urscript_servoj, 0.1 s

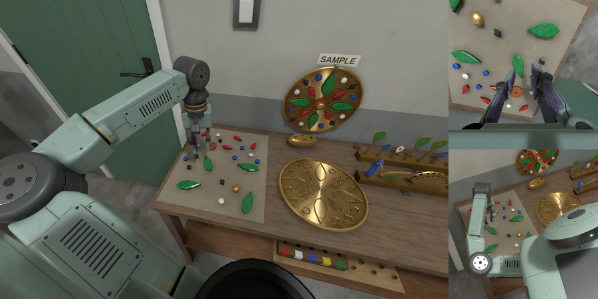R joints -93 103 76 106 73 100 137, 591 283 903, -1 -1 -100, -45 89 0, 30. Torso joints 573. Base. Camera 231 33 1306, 65 29 -70, 41 -91 0
servoj([-1.6182, 1.7976, 1.3289, 1.8493, 1.2754, 1.7382, 2.3863])
rq_move(191)
set_torso([0.573])
set_base([0.000, 0.000, 0.0000])

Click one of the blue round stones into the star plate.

servoj([-1.6325, 1.7674, 1.3780, 1.7681, 1.3361, 1.7148, 2.4107])
